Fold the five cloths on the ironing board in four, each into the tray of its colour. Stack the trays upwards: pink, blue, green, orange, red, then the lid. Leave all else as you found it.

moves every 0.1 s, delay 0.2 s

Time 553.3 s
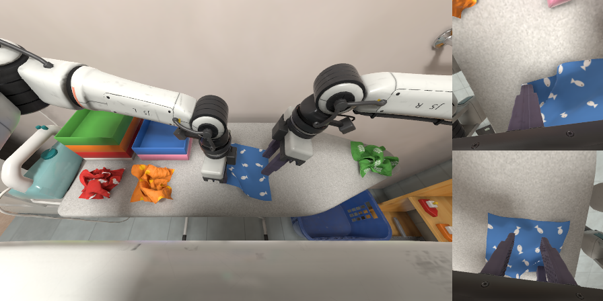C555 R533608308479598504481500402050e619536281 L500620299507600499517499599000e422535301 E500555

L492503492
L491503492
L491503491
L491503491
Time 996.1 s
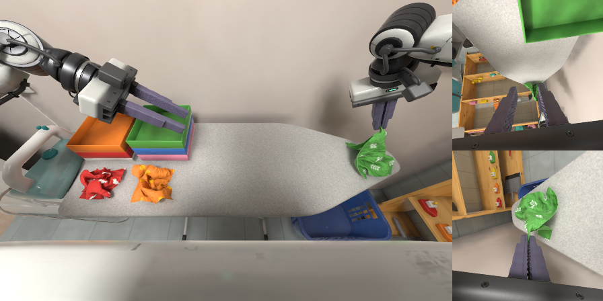C555 R615586328555583498419554524003e625522271 L478571317582558500500500600041e374549261 E500555

hold
hold
R498492500500503502500
R496484499500506504500
R495480498501508504500e497488499
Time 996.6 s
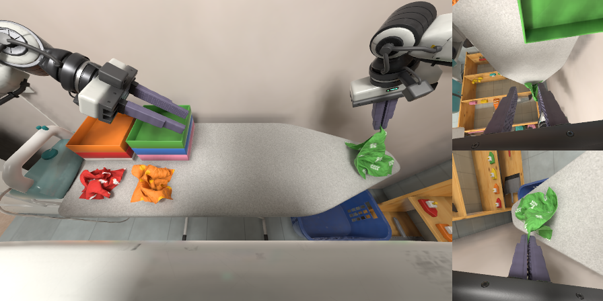C555 R615584328553585497419552527003e625522271 L478571317582558500500500600041e374549261 E500555

R494480498501508505500e496483498
R492480498501508505500e494481499
R492480498500509505500e494483499
R491479498500509506500e494487500
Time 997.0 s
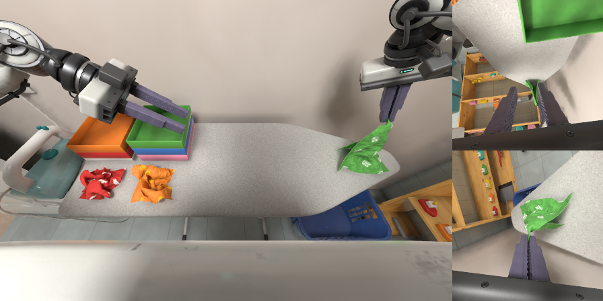C555 R612577327547588493419546536003e623516270 L478572317582558500500500600041e374549261 E500555

R489480497501509506500e494487500
R488480497501510506500e493485499
R488480498501510506500e493487500
R486480498501510506500e494490501
